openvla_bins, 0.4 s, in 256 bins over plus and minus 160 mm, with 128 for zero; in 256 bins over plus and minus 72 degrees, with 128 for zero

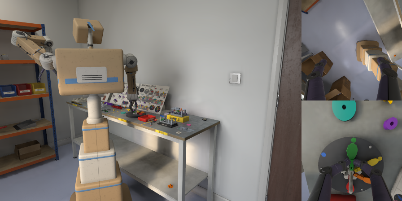R -170 102 1920, 1 98 19, 67 -15 73, 5, tips 0 -11 145, 0 11 146. L -843 -180 1618, 1 98 19, 96 -6 26, 126, tips 0 75 146, 0 -74 147. Base. Camera 501, -1 -98 -19

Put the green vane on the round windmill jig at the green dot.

128 132 129 128 128 128 0 128 128 128 128 128 128 128 128 128 128 128 128 255 128 128 128 128 128 128 128 128 128
